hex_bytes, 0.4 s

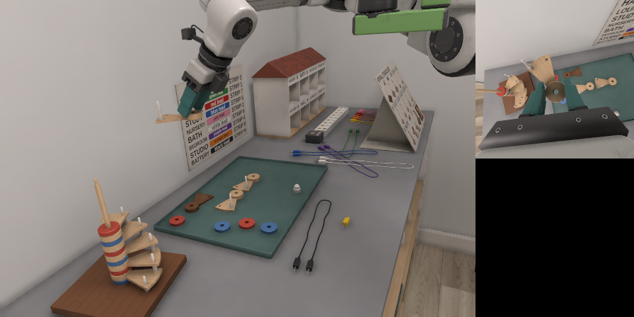R -124 183 779, -51 80 31, 51 0 86, 38. Base. Camera 509, -4 38 92, 100 10 0

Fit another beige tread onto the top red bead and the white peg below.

8862E38A858B800B5AAEF800800800
